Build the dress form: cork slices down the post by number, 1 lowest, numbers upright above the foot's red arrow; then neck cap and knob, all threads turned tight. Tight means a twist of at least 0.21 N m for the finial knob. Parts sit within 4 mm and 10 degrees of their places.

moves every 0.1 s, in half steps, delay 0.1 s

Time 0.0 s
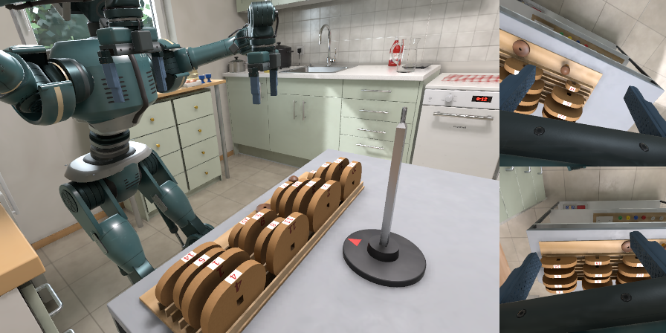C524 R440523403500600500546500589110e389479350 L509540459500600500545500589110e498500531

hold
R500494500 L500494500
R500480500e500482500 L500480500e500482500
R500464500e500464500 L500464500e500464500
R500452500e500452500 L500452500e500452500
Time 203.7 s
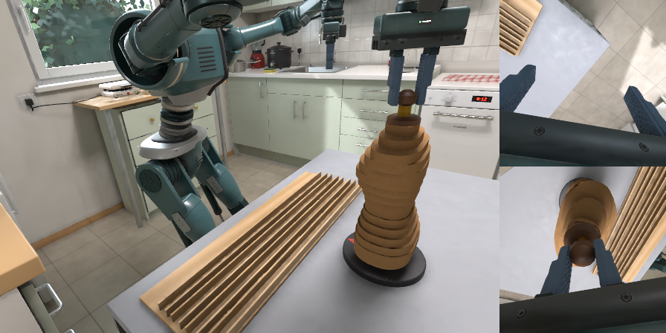C524 R561529364500600500406500534028e487482372 L565525498500600500527500596110e539486566

R500502500500618500500
R499502502500618500500
R499502502500616500500e499492502
R499502502500616500500
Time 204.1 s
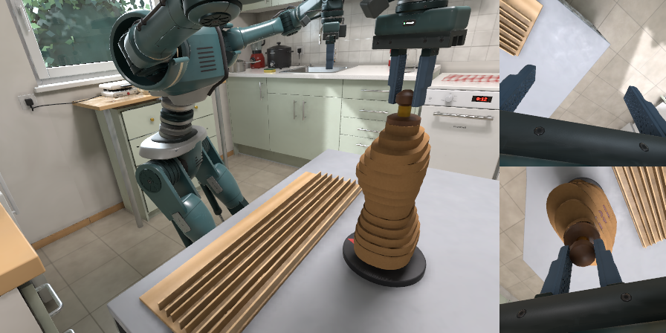C524 R561529364500600500473500596028e486481372 L565525498500600500527500596110e539487566

R499502502499618502500
R499502502499618502500e500494503
R499502502500616500500
R499502502500616500500
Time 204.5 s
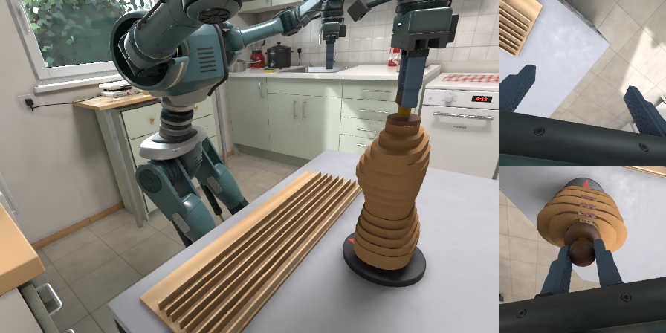C524 R561529364500600500544500590028e486480373 L565525498500600500527500596110e539486566

R499502502500616500500e500492503
R499502502500616500500
R499502502502618501500
R499502502502618501500e500492503
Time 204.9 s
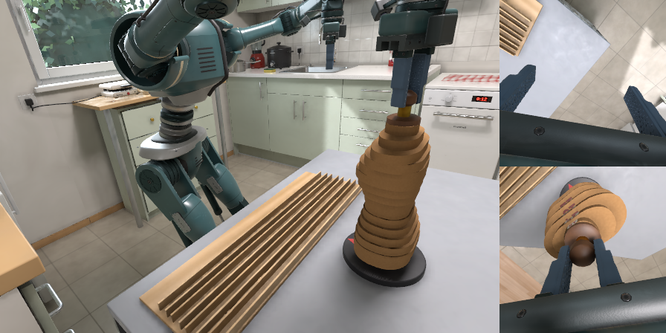C524 R561529364500600500596500528028e486479373 L565525498500600500527500596110e539487566

R499502502500616500500
R499502502500616500500
R499502502500618500500
R500502503500618500500e501490506
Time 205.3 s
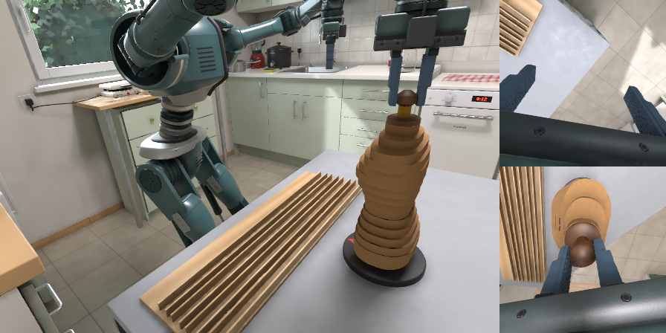C524 R561529364500600500579500438028e486477373 L565525498500600500527500596110e539486566

R500502503500618500500
R500502503500608500510
R499502502500570500507
R500502500500528500500
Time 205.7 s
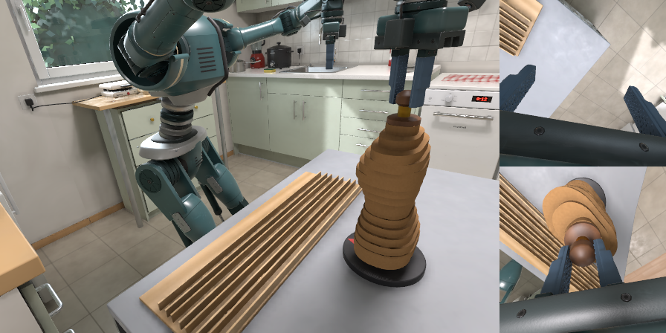C524 R561529364500600500520500402035e486476374 L565525498500600500527500596110e539487566

hold
R500498500500492500500
R500500500500456500500e502498501
R500500500500416500500
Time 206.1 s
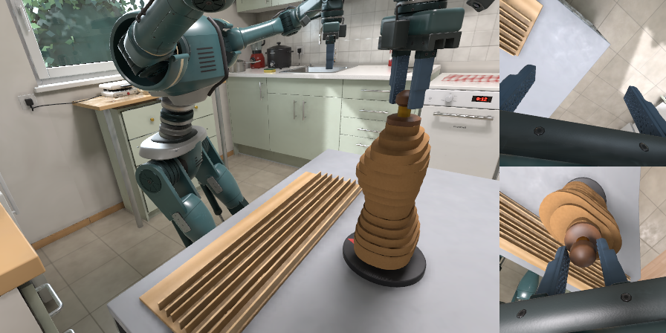C524 R561529364500600500522500402035e486476374 L565525498500600500527500596110e539487566

R500500500500394500500
R500500500500388500500e500506497
R500500500500388500500
R500500500500388500500
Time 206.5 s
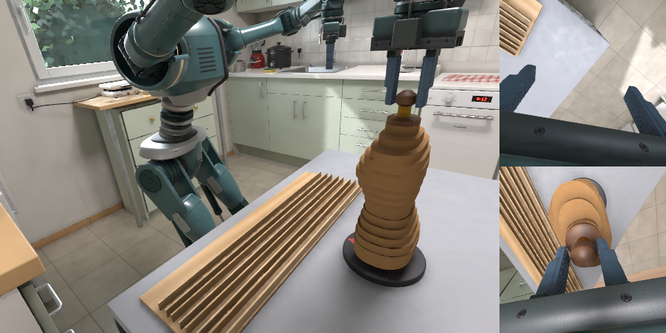C524 R561529364500600500583500444035e486477374 L565525498500600500527500596110e539487566

R500500500502388501500e503506500
R500500500500388500500
R502500501500388500500
R500500500500390500500
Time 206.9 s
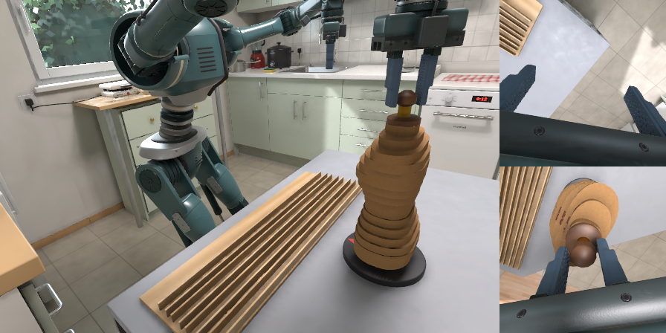C524 R561529364500600500595500530035e486479373 L565525498500600500527500596110e539487566

R500500500500390500500e503504500
R500500500500388500500
R500500500500388500500
R500500500500388500500e501502498
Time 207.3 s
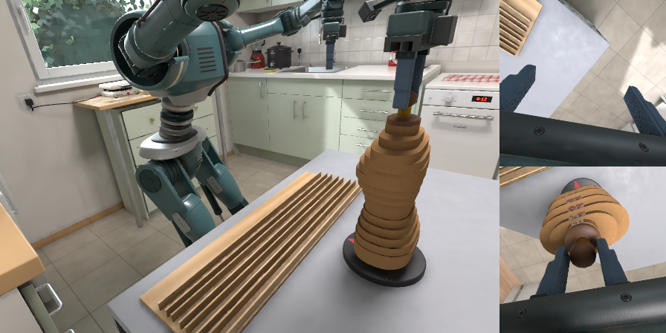C524 R561529364500600500554500584035e486480373 L565525498500600500527500596110e539487566

R500500500500388500500
R500500500500388500500
R500502500500388500500
R498500499500390500500e498502499
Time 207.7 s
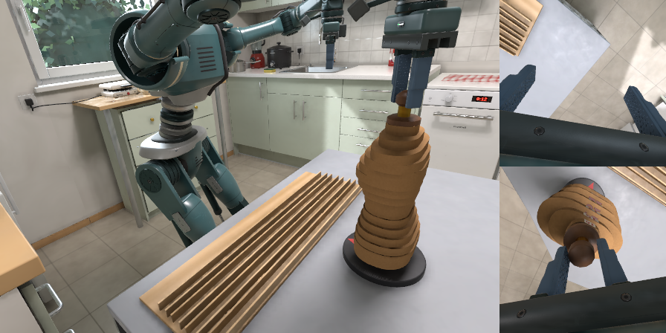C524 R561529364500600500477500597035e486481372 L565525498500600500527500596110e539486566

R500500500500390500500
R500498500498388499500
R502500501500388500500e500502500
R500500500500388500500
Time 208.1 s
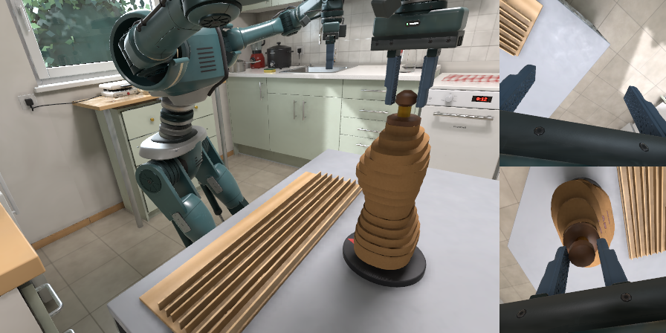C524 R561529364500600500414500551035e486482372 L565525498500600500527500596110e539487566

R500500500500390500500
R500500500500396500500
R500500500500432500500
R500500500
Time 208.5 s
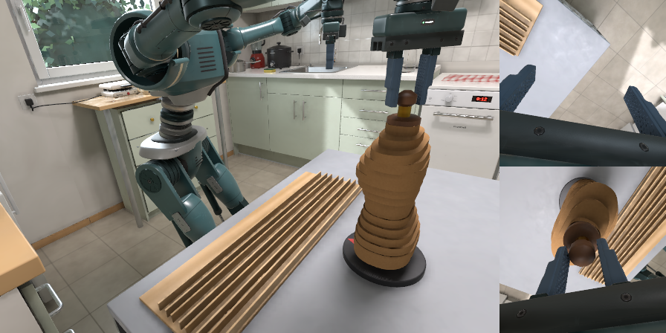C524 R561529364500600500402500480035e487483372 L565525498500600500527500596110e539486566

Re499492502
R500500500500500500484
hold
hold
